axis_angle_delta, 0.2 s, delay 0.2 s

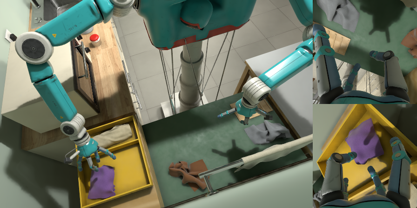R 435 -581 980, 56 3 -83, -83 -3 -56, 38, tips 0 -33 123, 75 0 122, 0 18 123, -76 0 122. L 410 84 959, 4 -1 -100, 97 -24 4, 34, tips 0 24 123, 96 0 109, 0 -24 123, -96 0 109. Base. Camera 670 -264 1773, -48 0 -88, 25 96 -14

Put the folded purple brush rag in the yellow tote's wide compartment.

right position: -0.3 1.5 3.7; rotation: 0.05 0.51 -0.86 2.9; gripper: 3.9; thumb: 0.0 0.1 0.0; index: 0.0 0.0 0.0; middle: 0.0 0.0 0.0; ring: 0.0 0.0 0.0
left position: 0.0 0.0 0.0; thumb: 0.0 0.1 0.0; index: 0.1 0.0 -0.1; middle: 0.0 0.0 0.0; ring: 0.0 0.0 0.0
base: 0.0 0.0 0.0
